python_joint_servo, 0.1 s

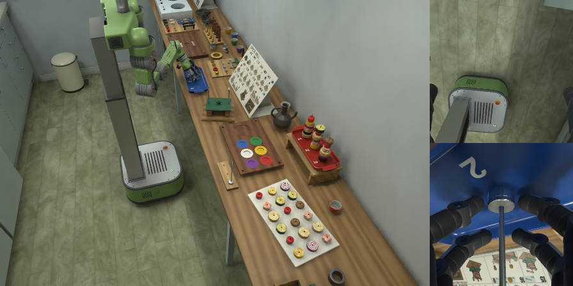R joints -59 -9 84 22 7 -122 43, 429 109 886, 46 -34 -82, 59 80 0, 30, tips 18 -23 146, 18 23 147, -18 18 145, -18 -18 145. L joints 89 27 57 22 130 135 -133, 95 750 933, 0 0 -100, 100 10 0, 126, tips 18 74 147, 18 -74 147, -18 -74 147, -18 74 147. Torso joints 681. Base. Camera 4 -1731 2141, 20 67 -71, 96 -29 0
right.servo_j([-1.032, -0.157, 1.470, 0.376, 0.122, -2.130, 0.750])
right.gripper.move(0.030)
right.move_thumb(0.018, -0.023, 0.146)
right.move_index(0.018, 0.023, 0.147)
right.move_middle(-0.018, 0.018, 0.145)
right.move_ring(-0.018, -0.018, 0.145)
left.servo_j([1.545, 0.470, 0.998, 0.388, 2.266, 2.353, -2.325])
left.gripper.move(0.126)
left.move_thumb(0.018, 0.074, 0.147)
left.move_index(0.018, -0.074, 0.147)
left.move_middle(-0.018, -0.074, 0.147)
left.move_ring(-0.018, 0.074, 0.147)
torso.move(0.681)
base.move(0.000, 0.000, 0.000)

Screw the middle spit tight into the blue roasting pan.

right.servo_j([-1.031, -0.166, 1.471, 0.386, 0.115, -2.119, 0.727])
right.move_thumb(0.019, -0.023, 0.146)
right.move_index(0.018, 0.024, 0.147)
right.move_middle(-0.018, 0.023, 0.146)
right.move_ring(-0.018, -0.023, 0.146)
left.servo_j([1.545, 0.469, 0.999, 0.388, 2.266, 2.354, -2.326])
